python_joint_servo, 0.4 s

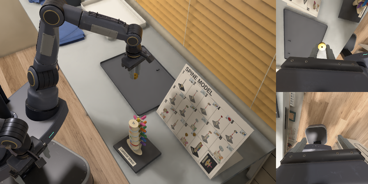R joints -20 8 3 104 -19 77 30, 370 -151 1042, 0 0 -100, 0 -100 0, 110. L joints -17 14 -48 88 -7 72 141, 408 428 1018, 0 1 -100, -21 -98 -1, 27. Torso joints 466. Base. Camera 918 -346 1981, -35 55 -76, 85 53 -1
right.servo_j([-0.354, 0.139, 0.057, 1.821, -0.338, 1.342, 0.515])
right.gripper.move(0.110)
left.servo_j([-0.304, 0.251, -0.837, 1.531, -0.129, 1.264, 2.459])
left.gripper.move(0.027)
torso.move(0.466)
base.move(0.000, 0.000, 0.000)

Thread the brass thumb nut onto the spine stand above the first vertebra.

left.servo_j([-0.471, 0.328, -0.784, 1.461, -0.113, 1.345, 2.736])
left.gripper.move(0.001)
